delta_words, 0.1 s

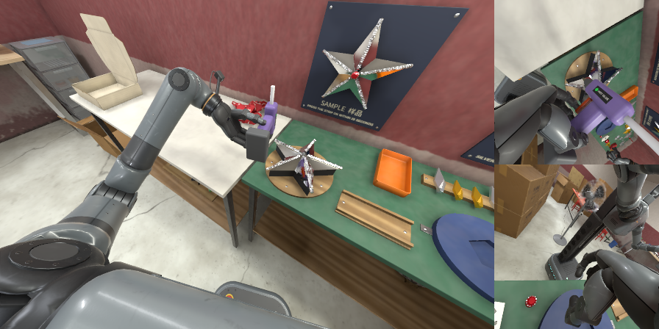R 684 389 -17, -3 100 -1, -94 -3 -33, 20, tips 17 21 108, 26 72 109, 6 44 75, -13 40 67. L 39 287 390, 92 -3 -39, -6 -100 -6, 38, tips 17 -22 124, 27 -86 125, 6 -66 126, -14 -66 120. Base. Camera 1339, 0 75 66, 100 0 0

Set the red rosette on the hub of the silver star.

R right 25 down 28 near 26 ccw 7 tipright 1 open 1t500500500i500500500m500500500r500499500 L up 1 tipaway 0 close 15t500484497i501507500m500513495r500501501 B500500500
